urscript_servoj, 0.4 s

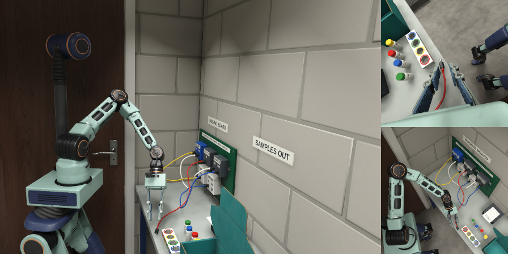R joints -77 59 -57 127 32 32 91, 378 25 64, 7 -54 -84, -100 -3 -6, 29. Torso joints 388. Base. Camera 588 -1190 700, -5 98 -19, 100 6 4
servoj([-1.3379, 1.0236, -0.9929, 2.2133, 0.5516, 0.5614, 1.5843])
rq_move(201)
set_torso([0.388])
set_base([0.000, 0.000, 0.0000])

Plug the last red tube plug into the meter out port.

servoj([-1.2812, 1.0159, -0.9711, 2.1872, 0.5488, 0.5687, 1.5499])
set_base([0.000, 0.000, -0.0002])
